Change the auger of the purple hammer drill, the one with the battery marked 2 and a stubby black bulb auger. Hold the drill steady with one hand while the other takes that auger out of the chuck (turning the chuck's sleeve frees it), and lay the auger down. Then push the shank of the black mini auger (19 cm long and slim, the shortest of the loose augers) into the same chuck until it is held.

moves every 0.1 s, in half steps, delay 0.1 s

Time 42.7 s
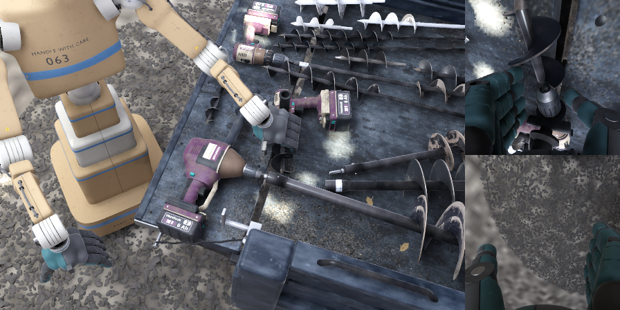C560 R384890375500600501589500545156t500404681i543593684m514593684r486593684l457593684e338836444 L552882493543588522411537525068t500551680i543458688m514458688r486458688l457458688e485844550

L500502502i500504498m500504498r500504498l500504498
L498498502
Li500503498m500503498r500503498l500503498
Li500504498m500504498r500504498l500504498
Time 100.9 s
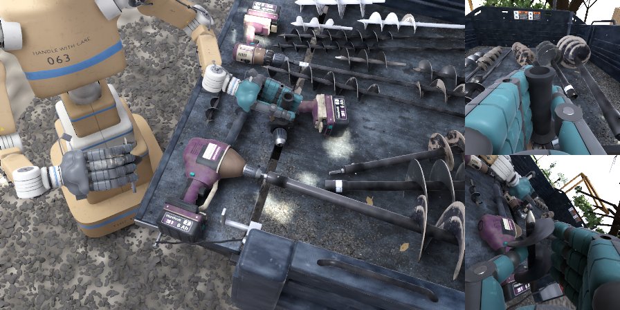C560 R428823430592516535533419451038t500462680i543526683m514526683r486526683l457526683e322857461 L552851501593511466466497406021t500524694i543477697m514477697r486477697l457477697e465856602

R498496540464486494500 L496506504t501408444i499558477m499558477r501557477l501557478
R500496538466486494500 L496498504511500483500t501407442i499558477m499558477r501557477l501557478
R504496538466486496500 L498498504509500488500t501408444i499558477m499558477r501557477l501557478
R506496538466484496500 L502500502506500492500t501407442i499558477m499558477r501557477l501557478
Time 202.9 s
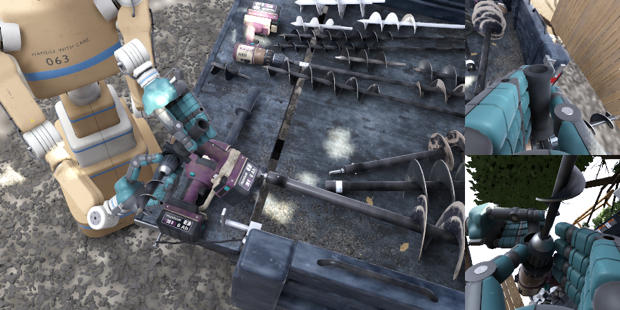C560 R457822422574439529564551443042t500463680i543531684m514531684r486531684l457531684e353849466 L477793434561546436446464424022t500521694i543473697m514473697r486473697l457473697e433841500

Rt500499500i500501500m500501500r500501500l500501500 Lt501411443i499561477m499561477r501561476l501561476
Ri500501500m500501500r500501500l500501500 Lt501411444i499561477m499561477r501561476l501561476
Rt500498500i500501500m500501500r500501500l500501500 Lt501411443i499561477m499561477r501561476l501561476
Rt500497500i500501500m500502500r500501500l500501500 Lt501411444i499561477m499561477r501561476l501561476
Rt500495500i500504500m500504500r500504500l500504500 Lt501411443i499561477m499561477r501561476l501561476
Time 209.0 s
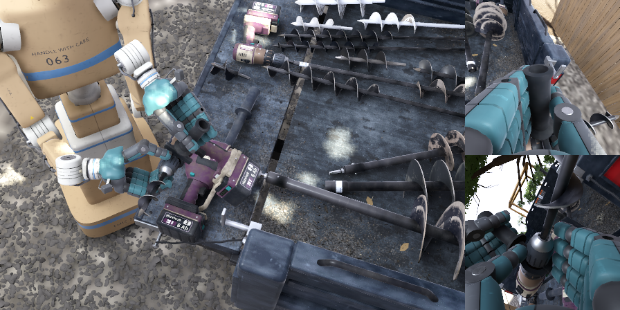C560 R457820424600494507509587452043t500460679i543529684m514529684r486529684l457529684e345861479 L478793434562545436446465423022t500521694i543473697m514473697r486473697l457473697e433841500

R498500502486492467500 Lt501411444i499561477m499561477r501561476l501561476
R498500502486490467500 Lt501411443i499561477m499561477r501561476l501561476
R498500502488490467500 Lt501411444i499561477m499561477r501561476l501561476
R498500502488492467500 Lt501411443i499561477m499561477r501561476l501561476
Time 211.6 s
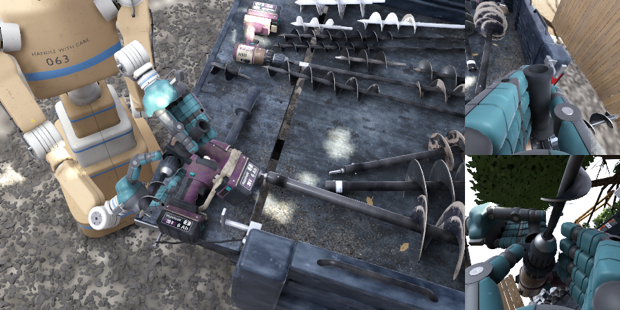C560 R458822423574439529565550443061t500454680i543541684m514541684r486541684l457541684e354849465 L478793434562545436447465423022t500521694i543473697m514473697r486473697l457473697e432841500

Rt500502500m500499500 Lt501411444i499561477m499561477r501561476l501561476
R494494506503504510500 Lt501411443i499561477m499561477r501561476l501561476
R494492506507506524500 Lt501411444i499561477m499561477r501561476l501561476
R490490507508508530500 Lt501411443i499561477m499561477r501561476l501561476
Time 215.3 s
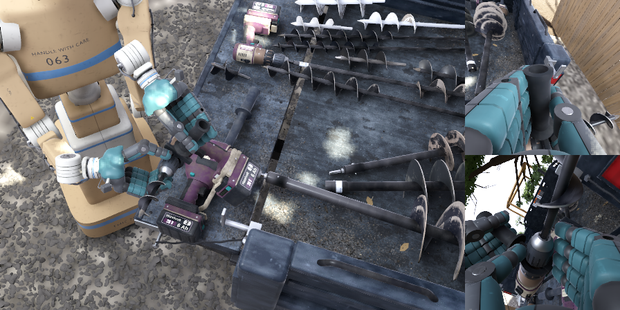C560 R456820423600501504501588453044t500460680i543530684m514530684r486530684l457530684e346860479 L478793434562545436447465423022t500521694i543473697m514473697r486473697l457473697e433841500

Lt501411443i499561477m499561477r501561476l501561476
Lt501411444i499561477m499561477r501561476l501561476
Rr500499500l500499500 Lt501411443i499561477m499561477r501561476l501561476
Rt500503499i500498499m500498499r500498499l500498499 Lt501411444i499561477m499561477r501561476l501561476
Rt500511498i500495499m500494499r500495499l500495499 Lt501411443i499561477m499561477r501561476l501561476
Rt500518496i500491498m500491498r500491498l500491498 Lt501411444i499561477m499561477r501561476l501561476
Rt500520494i500490497m500490497r500490497l500490497 Lt501411443i499561477m499561477r501561476l501561476
Rt500520495m500490497 Lt501411444i499561477m499561477r501561476l501561476
Rt500519495 Lt501411443i499561477m499561477r501561476l501561476
Lt501411444i499561477m499561477r501561476l501561476
Lt501411443i499561477m499561477r501561476l501561476
Lt501411444i499561477m499561477r501561476l501561476
Lt501411443i499561477m499561477r501561476l501561476
R498498504493496488500 Lt501411444i499561477m499561477r501561476l501561476
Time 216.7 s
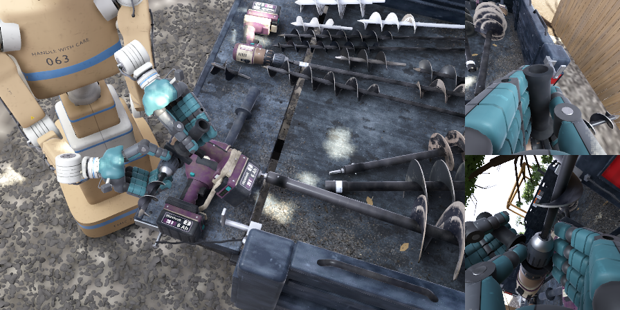C560 R457819423600501504501589454043t500461680i543530683m514530684r486529683l457529683e347860479 L478793434562545436447464423022t500521694i543473697m514473697r486473697l457473697e432841500

R498500504487492473500 Lt501411443i499561477m499561477r501561476l501561476
R498502504486490465500 Lt501411444i499561477m499561477r501561476l501561476
R496502502486490463500 Lt501411443i499561477m499561477r501561476l501561476
R498500502486490463500 Lt501411444i499561476m499561476r501561476l501561476
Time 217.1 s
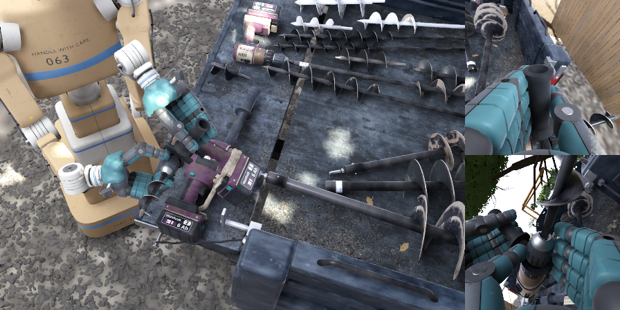C560 R457820423598483509519584449042t500461680i543529683m514530683r486529683l457529683e345861480 L478793434563545436447464423022t500521694i543473697m514473697r486473697l457473697e432841500

R500498502486490463500 Lt501411443i499561477m499561477r501561476l501561476
R502496502484490463500 Lt501411444i499561477m499561477r501561476l501561476
R502496502484490463500 Lt501411443i499561477m499561477r501561476l501561476
R502494504484490463500 Lt501411444i499561476m499561477r501561476l501561476
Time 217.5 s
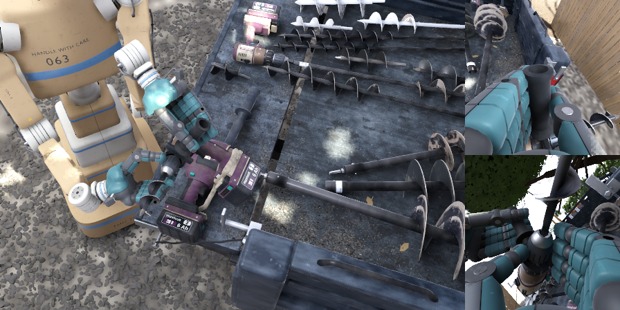C560 R457822423588457519546569445039t500464679i543529683m514529683r486529683l457529683e346859475 L478792434563544436447464423022t500521694i543473697m514473697r486473697l457473697e432841500

R504492504484490463500 Lt501411443i499561477m499561477r501561476l501561476
R504488504489494473500t500509498i500493499r500493499l500493499 Lt501411444i499561477m499561477r501561476l501561476
Rt500504500i500496500m500494499r500496500l500496500 Lt501411443i499561477m499561477r501561476l501561476
R499482510t500500501i500498500m500496500r500498500l500498500 Lt501411444i499561477m499561477r501561476l501561476
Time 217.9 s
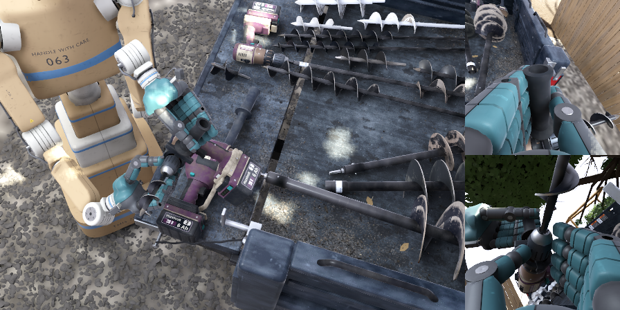C560 R457823422578443525560557444034t500467678i543527683m514527683r486527683l457527683e350853469 L478792434563544436447464423022t500521694i543473697m514473697r486473697l457473697e433841500

Rt500497501i500499500m500498499r500499500l500499500 Lt501411443i499561477m499561477r501561476l501561476
Rt500497501i500499500m500498500r500499500l500499500 Lt501411444i499561477m499561477r501561476l501561476
Rt500499500i500499500m500499500r500499500l500499500 Lt501411443i499561477m499561477r501561476l501561476
Rt500502500i500501500m500501500r500501500l500501500 Lt501411444i499561477m499561477r501561476l501561476
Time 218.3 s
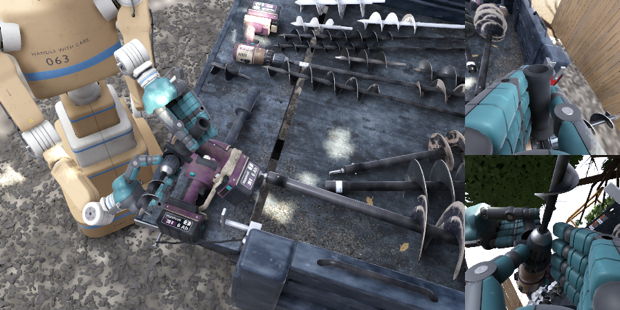C560 R457823422579444526559557443038t500464679i543528683m514528683r486528683l457528683e350853469 L478792434562545436447464423022t500521694i543473697m514473697r486473697l457473697e433841500

Rt500501500 Lt501411443i499561477m499561477r501561476l501561476
Rt500500499i500501500m500501500r500501500l500501500 Lt501411444i499561477m499561477r501561476l501561476
Rt500499500i500501500m500501500r500501500l500501500 Lt501411443i499561477m499561477r501561476l501561476
Rt500497500i500504500m500504500r500504500l500504500 Lt501411444i499561477m499561477r501561476l501561476
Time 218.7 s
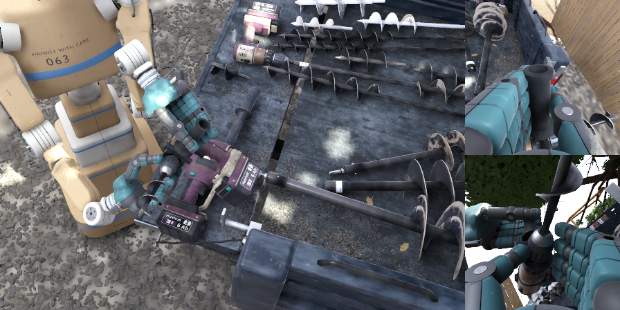C560 R457823422578443526560556443041t500463679i543530683m514530683r486530683l457530683e350853469 L478793434562545436447464423022t500521694i543473697m514473697r486473697l457473697e433841500

Rt500489501i500511500m500511500r500511500l500511500 Lt501411443i499561477m499561477r501561476l501561476
Rt500484501i500512500m500514500r500512500l500512500 Lt501411444i499561477m499561477r501561476l501561476
Ri500510500m500515499r500510500l500510500 Lt501411443i499561477m499561477r501561476l501561476
Rt500495501i500505500m500507500r500505500l500505500 Lt501411444i499561477m499561477r501561476l501561476
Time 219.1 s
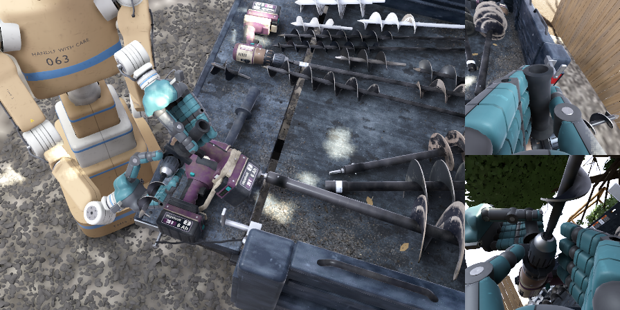C560 R458821423578443527560556443062t500453680i543541684m514541684r486541684l457541684e351852469 L478794434562546436447464423022t500521694i543473697m514473697r486473697l457473697e432841500

Rt500501500m500502500 Lt501411443i499561477m499561477r501561476l501561476
Lt501411444i499561477m499561477r501561476l501561476
Rt500502500 Lt501411443i499561477m499561477r501561476l501561476
Lt501411444i499561477m499561477r501561476l501561476
R490498501502502504500 Lt501411443i499561477m499561477r501561476l501561476
R482502499506508508500 Lt501411444i499561477m499561477r501561476l501561476
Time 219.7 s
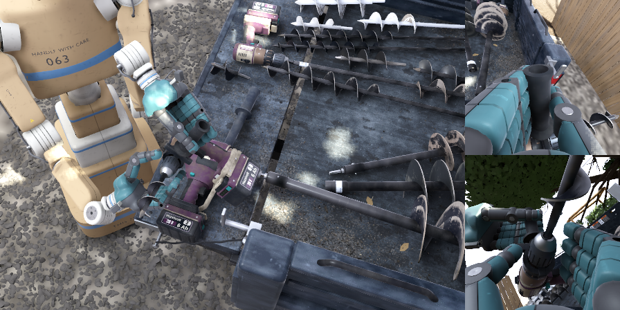C560 R458822423578444526560556443067t500451680i543545684m514545684r486545684l457545684e350853469 L478793434562545436447465423022t500521694i543473697m514473697r486473697l457473697e432841500

R478504497507510512500 Lt501411443i499561477m499561477r501561476l501561476
R476504497509510513500 Lt501411444i499561477m499561477r501561476l501561476
R474502493511512517500 Lt501411443i499561477m499561477r501561476l501561476
R471500488515516521500 Lt501411444i499561477m499561477r501561476l501561476
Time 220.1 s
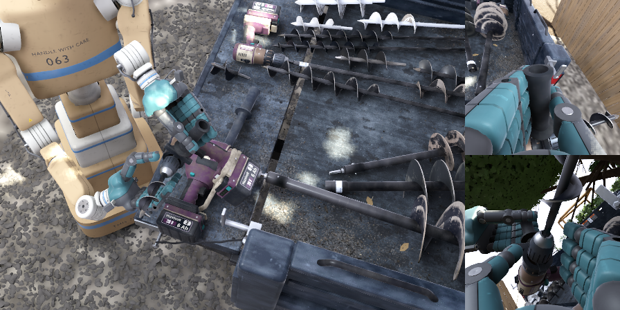C560 R454824421585450517549565442067t500452680i543545684m514545684r486545684l457545684e344860477 L478793434563545436447465423022t500521694i543473697m514473697r486473697l457473697e432841500

R469492484515518523500 Lt501411443i499561477m499561477r501561476l501561476
R469486482515520525500 Lt501411444i499561477m499561477r501561476l501561476
R469478478517520525500 Lt501411443i499561477m499561477r501561476l501561476
R471472474517520523500 Lt501411444i499561477m499561477r501561476l501561476
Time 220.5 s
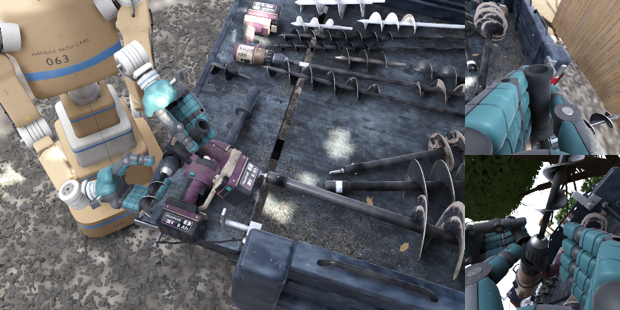C560 R449823417593464502531577445067t500452680i543545684m514545684r486545684l457545684e339865482 L478793434563545436447465423022t500521694i543473697m514473697r486473697l457473697e432841500

R473468473517520523500 Lt501411443i499561477m499561477r501561476l501561476
R473466473517520523500 Lt501411444i499561477m499561477r501561476l501561476
R474462471517520523500 Lt501411443i499561477m499561477r501561476l501561476
R476460469517520525500 Lt501411444i499561477m499561477r501561476l501561476
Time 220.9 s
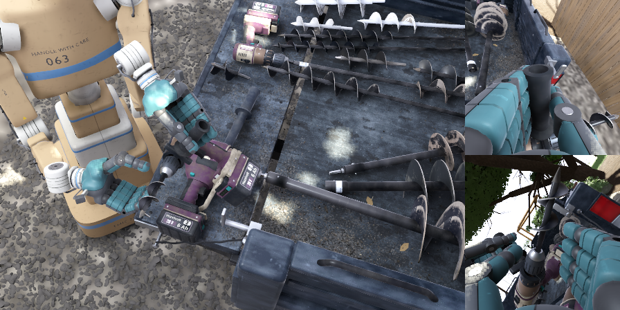C560 R442817409597485482505588454067t500452680i543545684m514545684r486545684l457545684e335865481 L478793434562545436447465423022t500521694i543473697m514473697r486473697l457473697e432841500

R480460467517520525500 Lt501411443i499561477m499561477r501561476l501561476
R484464467517520523500 Lt501411444i499561477m499561477r501561476l501561476
R488466467517520523500 Lt501411443i499561477m499561477r501561476l501561476
R492470466517520525500 Lt501411444i499561477m499561477r501561476l501561476
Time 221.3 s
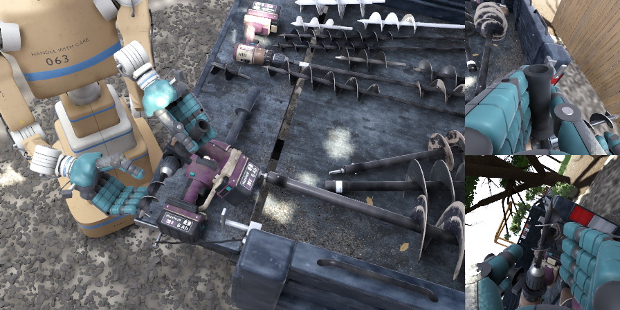C560 R439811402595504470485592464067t500452680i543545684m514545684r486545684l457545684e337861473 L478793434563545436447465423022t500521694i543473697m514473697r486473697l457473697e432841500

R500474466517520525500 Lt501411443i499561477m499561477r501561476l501561476
R506480468517520523500 Lt501411444i499561477m499561477r501561476l501561476
R518490471511514517500 Lt501411443i499561477m499561477r501561476l501561476
R528498471 Lt501411444i499561477m499561477r501561476l501561476
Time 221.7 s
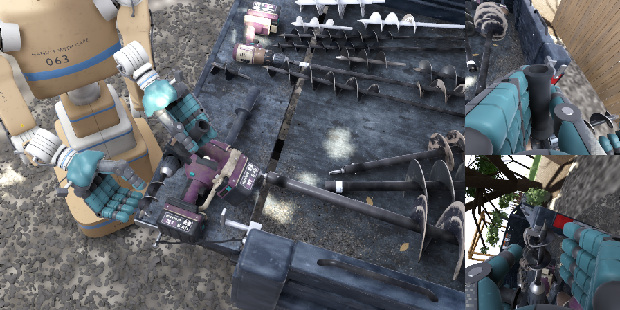C560 R440806393586528457462591481067t500452680i543545684m514545684r486545684l457545684e346849461 L478793434563545436447465423022t500521694i543473697m514473697r486473697l457473697e432841500

R527504475 Lt501411443i499561477m499561477r501561476l501561476
R519502483 Lt501411444i499561477m499561477r501561476l501561476
R508498492 Lt501411443i499561477m499561477r501561476l501561476
Lt501411444i499561477m499561477r501561476l501561476
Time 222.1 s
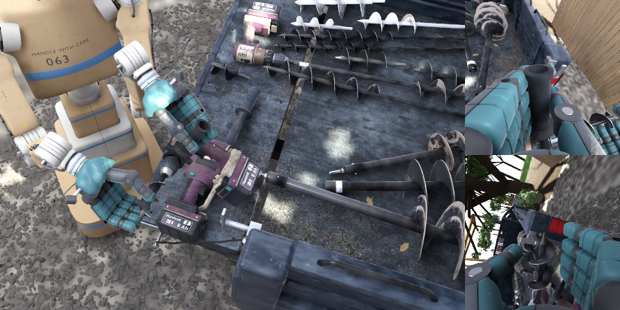C560 R445808388585530457460590483067t500452680i543545684m514545684r486545684l457545684e348847459 L478794434563545437447465423022t500521694i543473697m514473697r486473697l457473697e432841500

Lt501411443i499561477m499561477r501561476l501561476
Lt501411444i499561477m499561477r501561476l501561476
Lt501411443i499561477m499561477r501561476l501561476
Rt500502500i500498500m500498500r500498500l500498500 Lt501411444i499561477m499561477r501561476l501561476
Rt500505500i500495500m500495500r500495500l500495500 Lt501411443i499561477m499561477r501561476l501561476
R496496500i500495500m500495500r500495500l500495500 Lt501411444i499561477m499561477r501561476l501561476
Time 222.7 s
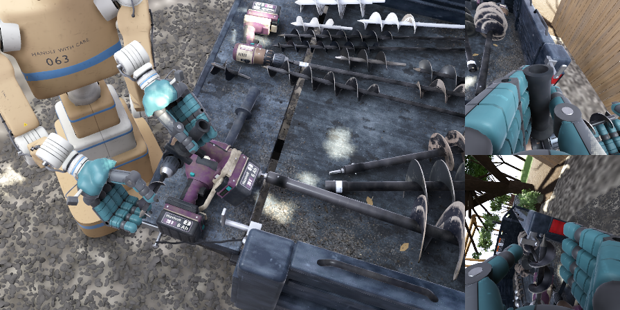C560 R446808388585529457460590482066t500452680i543544684m514544684r486544684l457544684e348847459 L478793434563545436447465423022t500521694i543473697m514473697r486473697l457473697e432841500

Rt500505500i500495500m500495500r500495500l500495500 Lt501411443i499561477m499561477r501561476l501561476
R496494502t500505500i500495500m500495500r500495500l500495500 Lt501411444i499561477m499561477r501561476l501561476
Rt500505500i500495500m500495500r500495500l500495500 Lt501411443i499561477m499561477r501561476l501561476
Rt500505500i500495500m500495500r500495500l500495500 Lt501411444i499561477m499561477r501561476l501561476
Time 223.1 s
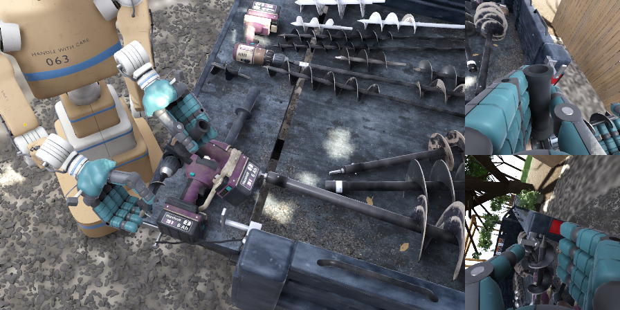C560 R446808388585529457460590482055t500457680i543538684m514538684r486538684l457538684e348846459 L478793434563545436447465423022t500521694i543473697m514473697r486473697l457473697e432841500

Rt500505500i500495500m500495500r500495500l500495500 Lt501411443i499561477m499561477r501561476l501561476
Rt500505500i500495500m500495500r500495500l500495500 Lt501411444i499561477m499561477r501561476l501561476
Rt500505500i500495500m500495500r500495500l500495500 Lt501411443i499561477m499561477r501561476l501561476
Rt500505500i500495500m500495500r500495500l500495500 Lt501411444i499561477m499561477r501561476l501561476
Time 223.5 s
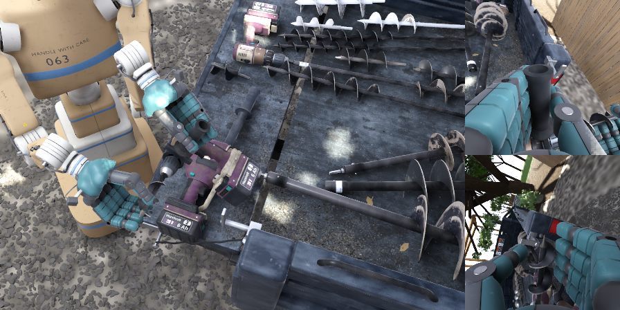C560 R446808388585529457460590482044t500462680i543532684m514532684r486532684l457532684e348846459 L478793434563545436447465423022t500521694i543473697m514473697r486473697l457473697e432841500

Rt500505500i500495500m500495500r500495500l500495500 Lt501411443i499561477m499561477r501561476l501561476
Rt500505500i500495500m500495500r500495500l500495500 Lt501411444i499561477m499561477r501561476l501561476
Rt500505500i500495500m500495500r500495500l500495500 Lt501411443i499561477m499561477r501561476l501561476
Rt500505500i500495500m500495500r500495500l500495500 Lt501411444i499561477m499561477r501561476l501561476
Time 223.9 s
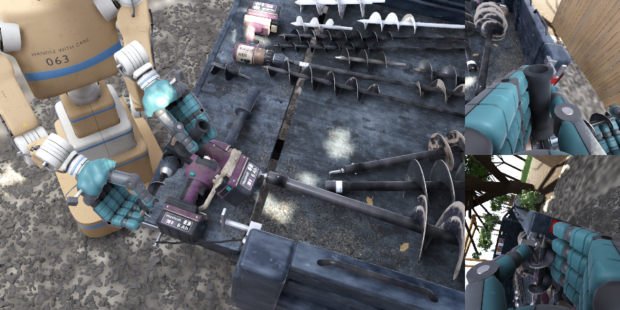C560 R446808388585529457460590482033t500467680i543526684m514526684r486526684l457526684e348846459 L478793434563545436447465423022t500521694i543473697m514473697r486473697l457473697e432841500

Rt500505500i500495500m500495500r500495500l500495500 Lt501411443i499561477m499561477r501561476l501561476
Rt500505500i500495500m500495500r500495500l500495500 Lt501411444i499561477m499561477r501561476l501561476
Rt500505500i500495500m500495500r500495500l500495500 Lt501411443i499561477m499561477r501561476l501561476
Rt500505500i500495500m500495500r500495500l500495500 Lt501411444i499561477m499561477r501561476l501561476
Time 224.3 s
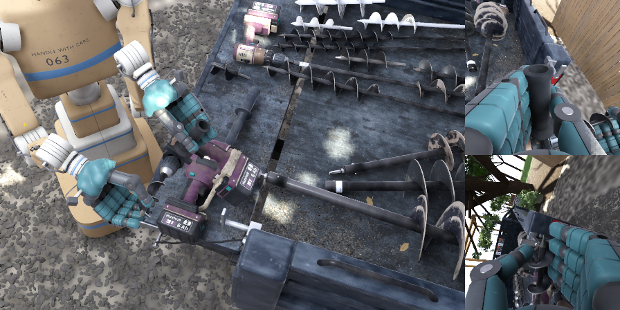C560 R446808388585529457460590482023t500472680i543521684m514521684r486521684l457521684e348846459 L478793434563545436447464423022t500521694i543473697m514473697r486473697l457473697e432841500

Rt500505500i500494500m500494500r500494500l500494500 Lt501411443i499561477m499561477r501561476l501561476
Rt500505500i500494500m500494500r500494500l500494500 Lt501411444i499561477m499561477r501561476l501561476
Rt500505500i500494499m500494499r500494499l500494499 Lt501411443i499561477m499561477r501561476l501561476
Rt500505500i500493499m500493499r500493499l500493499 Lt501411444i499561477m499561477r501561476l501561476
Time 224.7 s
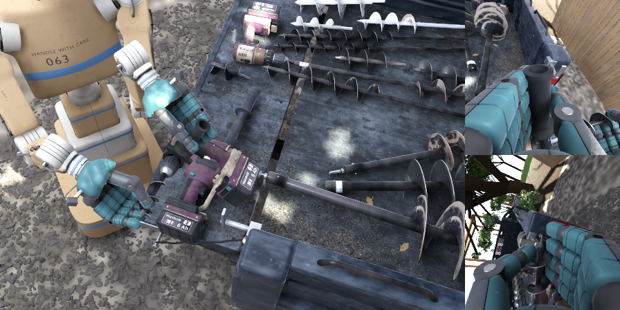C560 R446808387585529457460590482014t500476680i543516684m514516684r486516684l457516684e348846459 L478793434563545436447464423022t500521694i543473697m514473697r486473697l457473697e432841500

R498494506t500499500i500493499m500493499r500493499l500493499 L494480502501500490500t501411443i499561477m499561477r501561476l501561476
R500494508 L492480500498498492500t501411444i499561477m499561477r501561476l501561476
R499494510t500504499i500498499m500498499r500498499l500498499 L492480496496498494500t501411443i499561477m499561477r501561476l501561476
R501494514t500513496i500496498m500496498r500496498l500496498 L490478493494498494500t501411445i499561476m499561476r501561476l501561476
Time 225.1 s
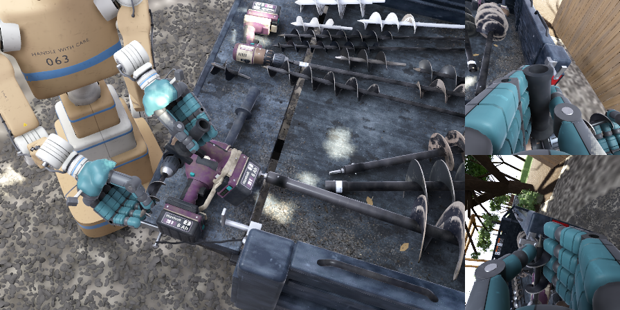C560 R446808387585529456459590482011t500475681i543512684m514512684r486512684l457512684e348847459 L478793434563545437448463423022t500521694i543473697m514473697r486473697l457473697e431841500

R503494518t500520492i500493496m500493496r500493496l500493496 L490478491490496495500t501411443i499561476m499561476r501561476l501561476
R503496520t500521492i500491496m500491496r500491496l500491496 L488476491488496495500t501412445i499561476m499561476r501561476l501561476
Rt500520492 L489474489488496497500t501411443i499561476m499561476r501561476l501561476
R505494518 L491474489488494497500t501412445i499561476m499561476r501561476l501561476
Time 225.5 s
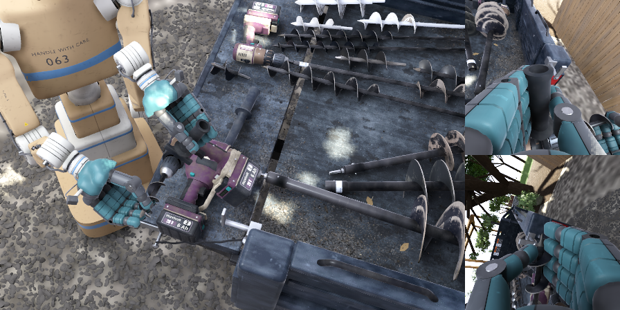C560 R446808388584530455459589481008t500479680i543513684m514513684r486513684l457513684e349847460 L478794434563545437448463423022t500521694i543473697m514473697r486473697l457473697e431842500

R505494518 Lt501411443i499561476m499561476r501561476l501561476
Lt501412445i499561476m499561476r501561476l501561476
Lt501411443i499561476m499561476r501561476l501561476
R503492516 L488476493486494497500t501412445i499561476m499561476r501561476l501561476
